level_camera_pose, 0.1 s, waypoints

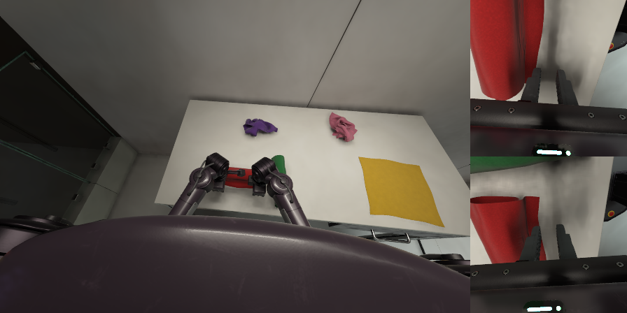R 97 709 238, 0 100 0, -11 0 -99, 22. L -62 708 255, 0 100 0, -11 0 -99, 22. Base. Head 5 60. Camera 1639, 0 87 50, 100 0 0
R524677309500600500489500401022 L484677314500600500489500401022 B500500500 E500500

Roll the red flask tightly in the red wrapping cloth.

R524674308499600500489500401022 L484673313500600500489500401022 B500501500 E501500
